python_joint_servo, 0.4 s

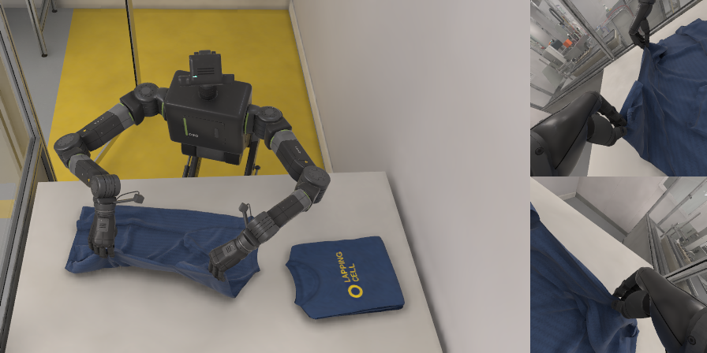R joints 90 36 -63 91 56 -81 39, 639 -159 913, 4 0 -100, 99 17 4, 0, tips 15 42 125, 21 55 126, 2 51 125, -13 47 121, -28 49 109. L joints 104 40 -75 68 107 -69 -31, 650 193 963, 6 -8 -99, -54 84 -10, 0, tips 14 -36 125, 21 -49 125, 6 -49 126, -12 -47 122, -27 -49 109. Torso joints 170. Base. Camera 1531 393 2465, -65 -7 -76, -19 98 8
right.servo_j([1.579, 0.625, -1.099, 1.581, 0.981, -1.408, 0.678])
right.gripper.move(0.000)
right.move_thumb(0.015, 0.042, 0.125)
right.move_index(0.021, 0.055, 0.126)
right.move_middle(0.002, 0.051, 0.125)
right.move_ring(-0.013, 0.047, 0.121)
right.move_little(-0.028, 0.049, 0.109)
left.servo_j([1.819, 0.699, -1.311, 1.181, 1.863, -1.211, -0.535])
left.gripper.move(0.000)
left.move_thumb(0.014, -0.036, 0.125)
left.move_index(0.021, -0.049, 0.125)
left.move_middle(0.006, -0.049, 0.126)
left.move_ring(-0.012, -0.047, 0.122)
left.move_little(-0.027, -0.049, 0.109)
torso.move(0.170)
base.move(0.000, 0.000, 0.000)

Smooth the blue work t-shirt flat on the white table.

right.servo_j([1.501, 0.614, -1.123, 1.564, 0.916, -1.330, 0.689])
right.move_thumb(0.019, 0.077, 0.106)
right.move_index(0.019, 0.033, 0.116)
right.move_middle(0.004, 0.041, 0.120)
right.move_ring(-0.013, 0.046, 0.121)
left.servo_j([1.803, 0.695, -1.302, 1.203, 1.880, -1.226, -0.565])
left.move_thumb(0.019, -0.073, 0.107)
left.move_index(0.019, -0.029, 0.115)
left.move_middle(0.004, -0.039, 0.120)
left.move_ring(-0.012, -0.048, 0.122)
